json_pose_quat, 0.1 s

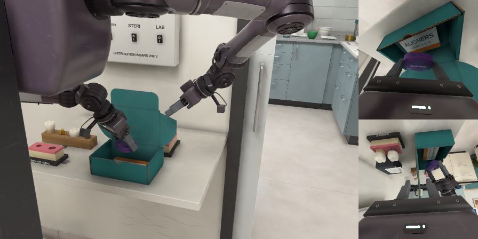R 498 -137 212, -1 77 -64, -100 -1 0, 42. L 419 -5 107, 43 -25 -87, 50 87 0, 75. Base. Camera -463 -454 582, 89 27 -37, 30 -95 2
{"right": {"position": [0.498, -0.137, 0.212], "rotation": [0.298, -0.646, 0.636, 0.300], "gripper": 0.042}, "left": {"position": [0.419, -0.005, 0.107], "rotation": [0.250, 0.248, 0.934, -0.065], "gripper": 0.075}, "base": [0.000, 0.000, 0.000]}

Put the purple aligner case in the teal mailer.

{"right": {"gripper": 0.039}, "left": {"rotation": [0.251, 0.247, 0.934, -0.066], "gripper": 0.074}}
